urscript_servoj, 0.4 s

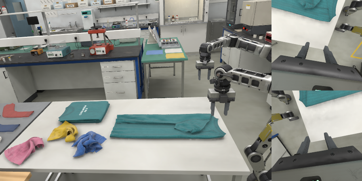R joints 107 47 -102 93 102 -90 -46, 476 -237 1035, 0 0 -100, 100 1 0, 50. L joints 104 42 -98 88 100 -92 -44, 495 213 1035, 0 0 -100, -100 -1 0, 50. Torso joints 425. Base. Camera 767 1069 1571, 13 -90 -42, -99 -11 -8
servoj([1.8676, 0.8183, -1.7763, 1.6215, 1.7753, -1.5772, -0.7962]) # right
rq_move(140) # right
servoj([1.8093, 0.7281, -1.7071, 1.5361, 1.7445, -1.6001, -0.7666]) # left
rq_move(140) # left
set_torso([0.425])
set_base([0.000, 0.000, 0.0000])

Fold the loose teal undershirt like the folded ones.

servoj([1.8802, 0.8152, -1.7691, 1.6133, 1.7850, -1.5937, -0.7993]) # right
servoj([1.8221, 0.7251, -1.7007, 1.5269, 1.7535, -1.6159, -0.7710]) # left
set_torso([0.381])
set_base([0.000, 0.000, -0.0003])
